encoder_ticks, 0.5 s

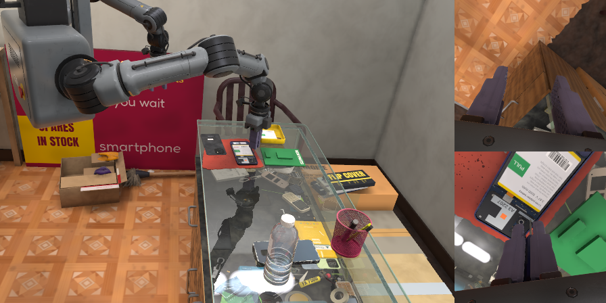R joints 112 27 -132 76 -64 26 -155, 597 -276 1023, 0 0 -100, 92 38 0, 9. L joints 122 42 -127 109 -69 18 63, 474 253 1061, 0 -1 -100, 100 0 0, 50. Torso joints 460. Base. Camera -258 -1244 1723, 52 69 -50, 82 -56 9
3323,2358,543,2908,1323,2348,283,9,3438,2520,608,3287,1264,2252,2768,50,460,0,0,2048

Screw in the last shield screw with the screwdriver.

3318,2358,543,2907,1328,2345,284,0,3438,2521,608,3287,1264,2252,2767,50,460,0,0,2048
